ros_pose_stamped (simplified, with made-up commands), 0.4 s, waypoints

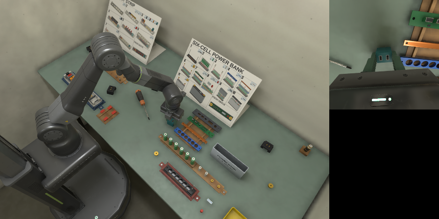R 521 -277 851, 0 0 -100, 20 -98 0, 37. Base. Camera 31 -693 1944, 39 38 -84, 70 -72 1
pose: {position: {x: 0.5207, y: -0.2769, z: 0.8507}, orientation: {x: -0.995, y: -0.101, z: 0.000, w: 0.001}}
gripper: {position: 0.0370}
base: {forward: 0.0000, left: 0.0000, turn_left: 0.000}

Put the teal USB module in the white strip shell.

pose: {position: {x: 0.5150, y: -0.2658, z: 0.8811}, orientation: {x: -0.990, y: -0.138, z: 0.001, w: 0.002}}
gripper: {position: 0.0270}
base: {forward: 0.0000, left: -0.0002, turn_left: 0.000}
